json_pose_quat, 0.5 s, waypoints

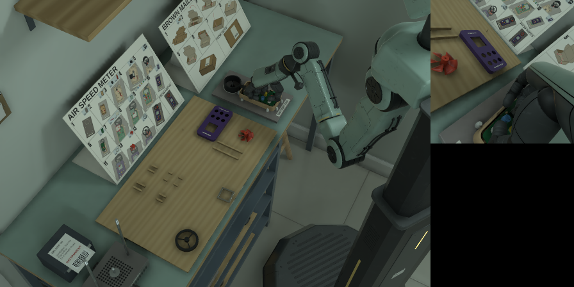R 542 56 826, 0 0 -100, 58 81 0, 15, tips 22 32 127, 23 81 130, 8 53 90, -13 48 80. Base. Camera -491 779 2288, 52 -27 -81, -47 -88 -1
{"arm": {"position": [0.542, 0.056, 0.826], "rotation": [0.000, -0.306, -0.952, 0.001], "gripper": 0.015, "thumb": [0.022, 0.032, 0.127], "index": [0.023, 0.081, 0.130], "middle": [0.008, 0.053, 0.090], "ring": [-0.013, 0.048, 0.080]}, "base": [0.000, 0.000, 0.000]}

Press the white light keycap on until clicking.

{"arm": {"position": [0.542, 0.056, 0.850], "rotation": [0.001, -0.306, -0.952, 0.000], "gripper": 0.016, "thumb": [0.022, 0.031, 0.129], "middle": [0.008, 0.052, 0.089]}, "base": [0.000, 0.000, 0.001]}
